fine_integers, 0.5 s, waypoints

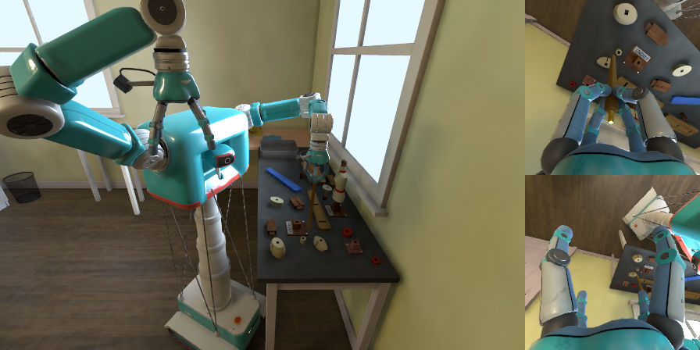R 307 -356 599, 0 0 -100, 0 100 0, 126, tips 0 -73 123, 72 0 123, 0 72 123, -72 0 123. L 462 108 332, 1 1 -100, -95 -31 -1, 6, tips 0 10 123, 11 0 123, 0 -10 123, -9 0 122. Base. Camera 673 -687 754, -43 78 -45, 87 49 1
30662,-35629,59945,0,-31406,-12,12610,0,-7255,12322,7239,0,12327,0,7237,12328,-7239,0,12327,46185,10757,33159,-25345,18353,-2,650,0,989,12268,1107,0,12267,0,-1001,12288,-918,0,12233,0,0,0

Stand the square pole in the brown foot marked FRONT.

30787,-35541,59929,-1,-31409,-3,12610,0,-7253,12323,7235,0,12329,0,7235,12329,-7235,0,12329,46298,10885,33134,-25494,18181,-5,0,0,-93,11645,-647,0,11252,-100,889,11179,382,0,11533,-373,-1111,2670
